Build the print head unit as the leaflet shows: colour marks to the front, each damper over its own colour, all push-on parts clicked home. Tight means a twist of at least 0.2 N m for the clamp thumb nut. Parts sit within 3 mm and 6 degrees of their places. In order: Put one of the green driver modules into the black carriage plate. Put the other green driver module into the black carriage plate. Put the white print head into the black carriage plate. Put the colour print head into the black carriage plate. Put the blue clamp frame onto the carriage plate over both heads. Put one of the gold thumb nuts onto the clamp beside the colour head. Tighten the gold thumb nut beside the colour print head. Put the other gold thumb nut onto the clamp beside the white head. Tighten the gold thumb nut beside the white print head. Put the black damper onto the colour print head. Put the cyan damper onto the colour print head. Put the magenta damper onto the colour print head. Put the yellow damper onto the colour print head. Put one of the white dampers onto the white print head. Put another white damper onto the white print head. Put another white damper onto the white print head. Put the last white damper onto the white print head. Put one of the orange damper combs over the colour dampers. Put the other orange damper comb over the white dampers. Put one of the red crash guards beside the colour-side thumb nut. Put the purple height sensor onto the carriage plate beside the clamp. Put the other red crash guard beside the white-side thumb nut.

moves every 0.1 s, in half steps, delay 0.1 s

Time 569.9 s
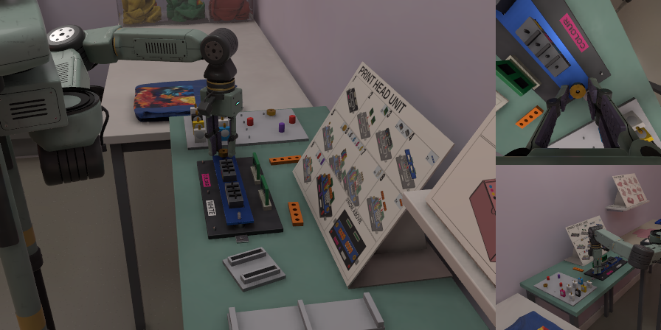C528 R486651550500600500404500529032e397593567

R500500500498388500500e497486493
R500500500500386500500e496494497
R500500500500390500500e500508502
R500498500500388500500e498500500
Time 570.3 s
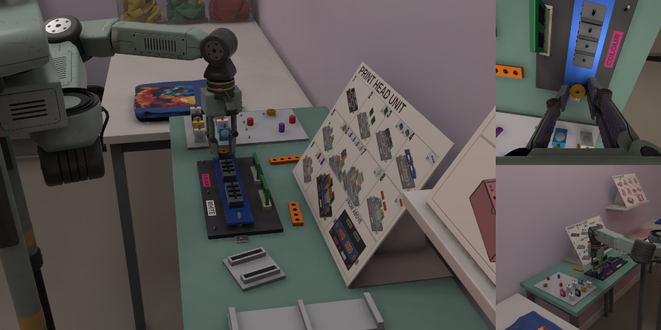C528 R486651550500600500414500450032e397591566

R500500500500386500500e499510504
R500500500500386500500e500494498
R500502500500388500500e500498500
R500500500500386500500e500500500
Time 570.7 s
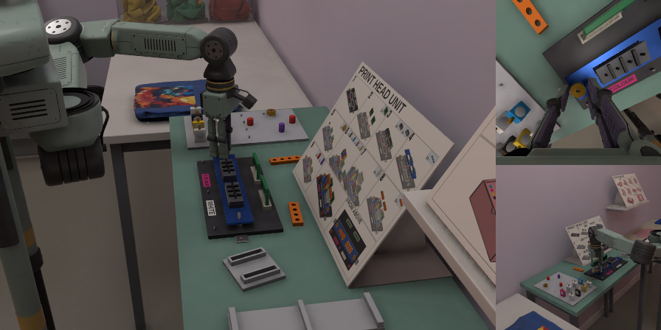C528 R486651550500600500479500402032e397591566

R500500500500388500500e500506502
R500500500500386500500e500500500
R500500500500386500500e498494498
R500500500500386500500e500500500
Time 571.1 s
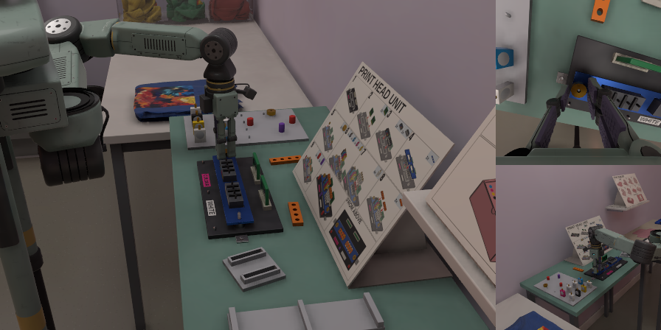C528 R486651550500600500558500419032e397591566

R500500500500388500500e500500500
R500500500500386500500e502504502
R500500500500388500500e500498500
R500500498498388500500e500502500
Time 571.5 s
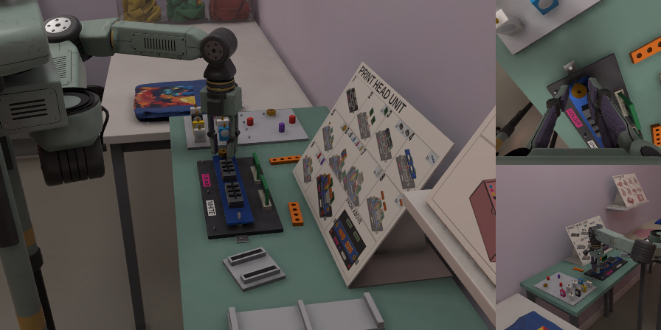C528 R486651550500600500599500488032e397591566

R500500500498388500500e499492496
R500500500500396500500
R500500500500434500500
R500500500500476500500
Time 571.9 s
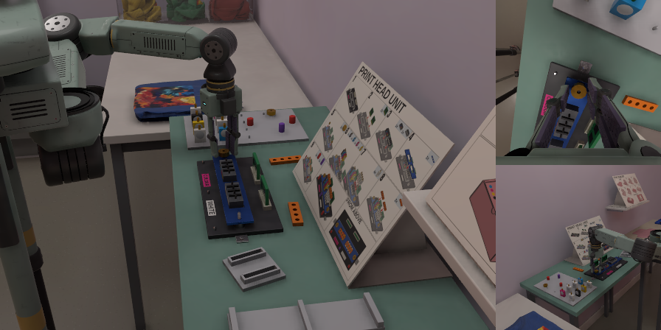C528 R486651550501600500580499560032e397587565

hold
hold
R500500498500548500486
R500500498500592500500
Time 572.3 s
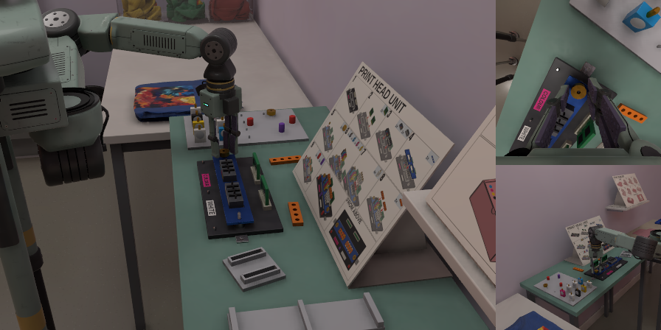C528 R486651550500600500579500561032e397588565

R500500500500612500500e504550519
R500500502500612500500
R500500500500612500500
R500500500502614500500
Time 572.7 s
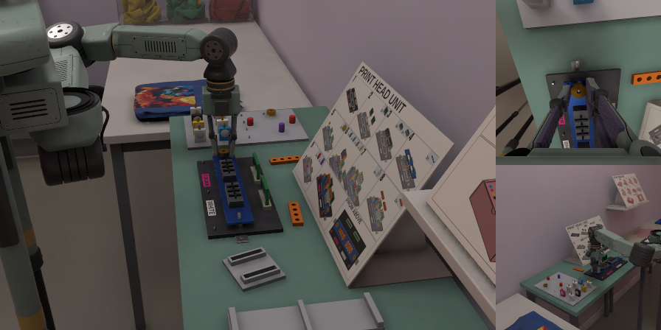C528 R486651550500600500599500485024e398598569

R500500500500612500500
R498500500500614500490
R498500498500614500500e503520505
R498500498500614500500e502504500
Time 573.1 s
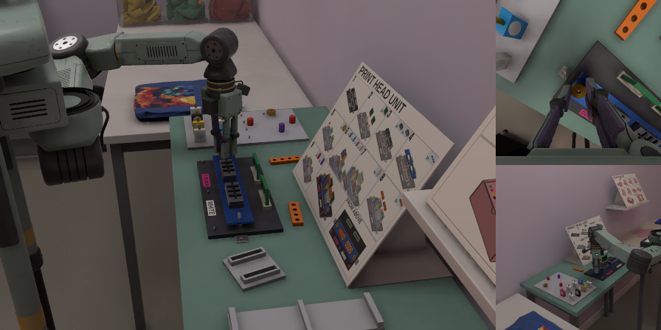C528 R486651550500600500556500417024e399604570

R498500498500612500500
R498500500500612500500e496498499
R498500500500612500500e498492498
R498500500500612500500
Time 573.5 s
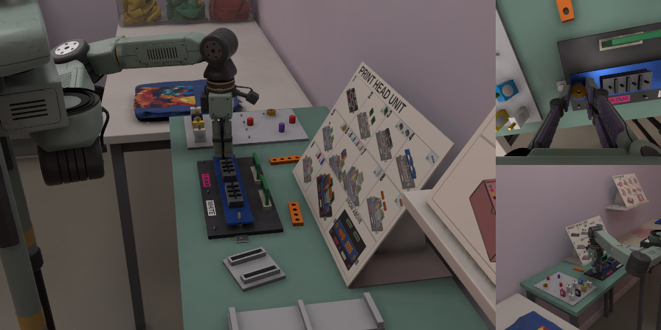C528 R486651550501600500477500403024e399604570

R498500500500612500500e500494498
R496500499502610500500
R496500499502612500500e496498499
R496500499502614500500e496498499
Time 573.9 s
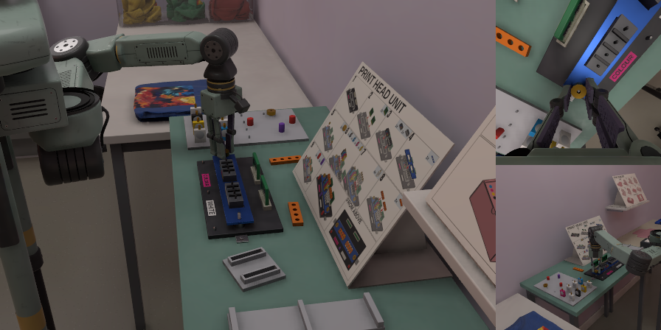C528 R487651550501600500413501451024e399605571

R496500499502610500500
R498500500502614500500e500492498
R498500500500614500500e498492498
R498500502500612500500e500502500
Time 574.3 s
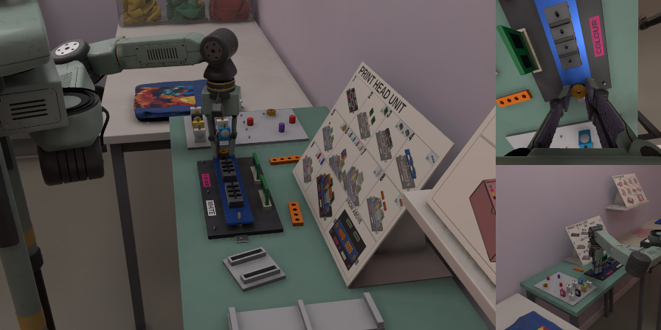C528 R486651549501600500405501530024e399605570

R498500502502614500500e496498499
R498500502502612500500
R498500502502612500500
R498500502500596500510e503524505
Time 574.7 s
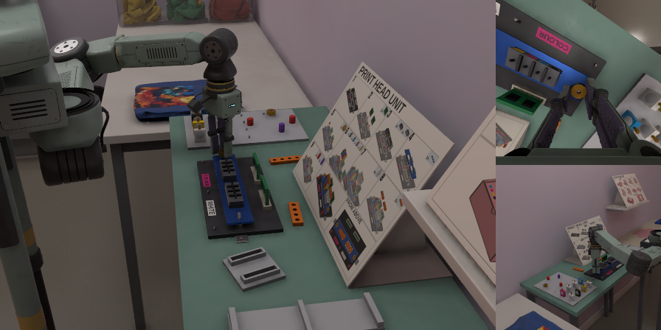C528 R486651549501600500458501591024e400608571

R498500502500522500508
R500500500502438500500
R500500498502394502500
R500500500500388500500
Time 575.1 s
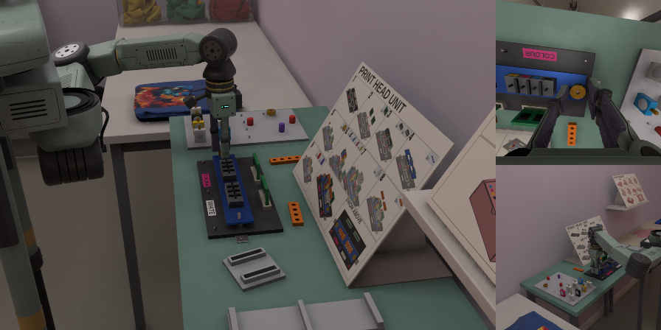C528 R486651550500600500456500590032e399604570

R500500502498388500500
R500500500498386500500
R500500500500386500500
R500500500500388500500e493452484
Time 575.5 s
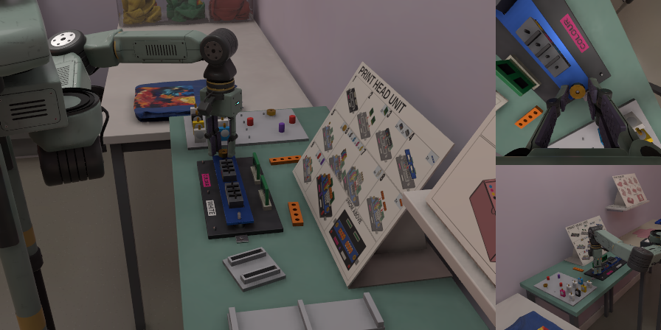C528 R486651550500600500404500528032e398597568

R500498500500388500500
R500498500500388500500e498476491
R500500500500386498500e496496497
R500500500500388498500e498506502
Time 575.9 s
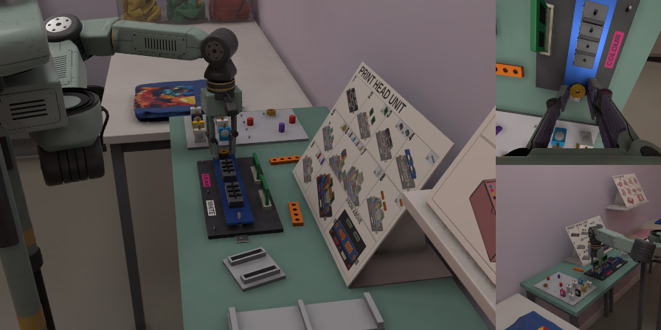C528 R486651549500600500414500448032e397591566

R500500500498386500500e498500500
R500500500498388500500e500506502
R500500502500386500500e500506502
R500500500500388500500e500494498
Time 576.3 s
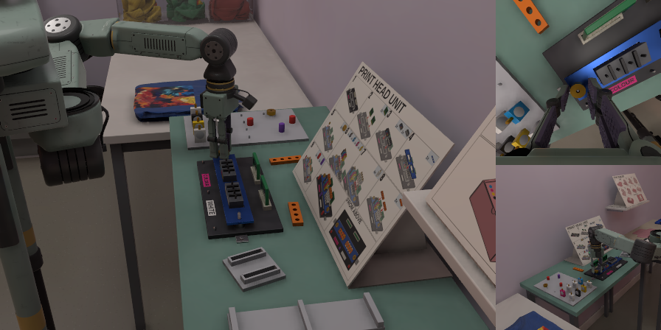C528 R486651550500600500480500402032e397592566

R500500498500388500500e500498500
R500500500500386500500e500500500
R500500500500388500500e502506502
R500500500498386500500
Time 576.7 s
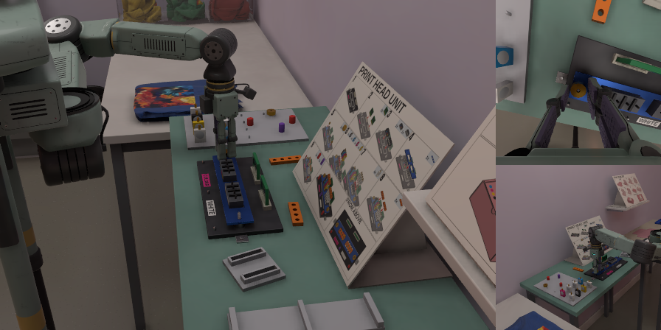C528 R486651550500600500559500419032e397591566

R500500500498388500500e500500500
R500500502500388500500e500498498
R500500500500390500500e502508502
R500500500500388502500e502500500
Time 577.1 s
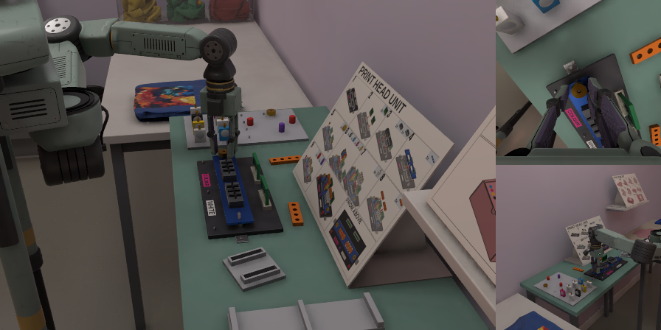C528 R486652550501600500599499488032e397591566

R500500500500386500500e504506503
R500500500500394500500e500500500
R500500498500432500500
R500500500500476500500
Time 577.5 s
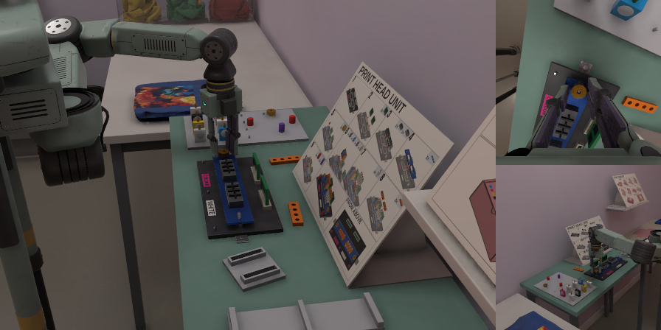C528 R486651550500600500579500561032e397591566

R500500500
hold
R500500500500508500486
R500500500500546500500
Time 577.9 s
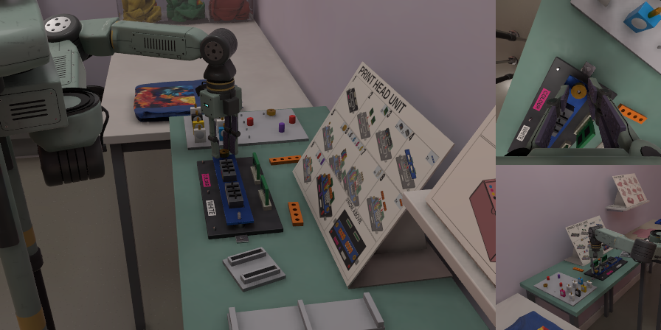C528 R486651550500600500577499564032e397590566

R500500500500588500500
R500500498500610500500
R500500500500614500500e507548516
R500500500500614500500
